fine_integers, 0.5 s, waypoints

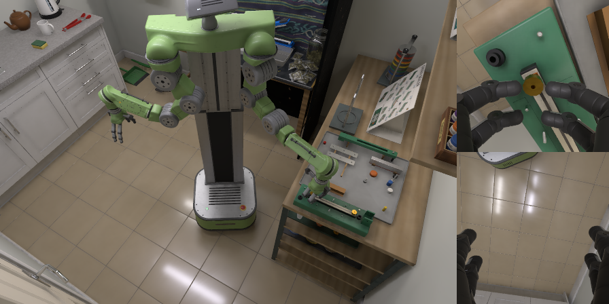R 22 -514 143, 0 0 -100, 95 -31 0, 126, tips 18 -74 147, 18 74 147, -18 74 147, -18 -74 147. L 434 451 79, 0 0 -100, -51 86 0, 23, tips 18 20 130, 18 -19 130, -18 -18 130, -18 17 130. Base. Camera 1136 76 1341, -62 -2 -79, 2 100 -4
2175,-51391,14318,-25399,-18486,-31,12610,1842,-7385,14667,1842,7366,14673,-1842,7367,14673,-1842,-7368,14672,43435,45073,7880,-8331,30263,-46,2330,1841,1987,13027,1842,-1943,13025,-1842,-1806,12996,-1842,1745,12961,0,0,0

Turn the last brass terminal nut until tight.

2179,-51385,14316,-25408,-18492,-30,12610,1842,-7381,14669,1842,7362,14675,-1842,7362,14675,-1842,-7362,14675,41814,46008,7935,-22861,21522,-19,2200,1841,1927,13026,1842,-1882,13028,-1842,-1906,13096,-1842,1848,13046,8,-8,-1
